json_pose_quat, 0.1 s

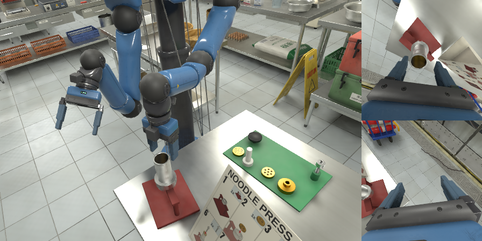R 481 -448 336, 68 -39 -62, -21 -91 35, 94. L 585 -210 253, 3 -4 -100, 74 67 0, 68. Base. Camera 1092 -248 780, -76 15 -63, 27 96 -9
{"right": {"position": [0.481, -0.448, 0.336], "rotation": [0.208, 0.899, -0.027, 0.385], "gripper": 0.094}, "left": {"position": [0.585, -0.210, 0.253], "rotation": [0.022, 0.406, 0.913, -0.010], "gripper": 0.068}, "base": [0.000, 0.000, 0.000]}

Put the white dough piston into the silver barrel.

{"right": {"position": [0.482, -0.448, 0.336]}, "left": {"position": [0.582, -0.189, 0.260], "rotation": [0.061, 0.345, 0.936, -0.028]}}
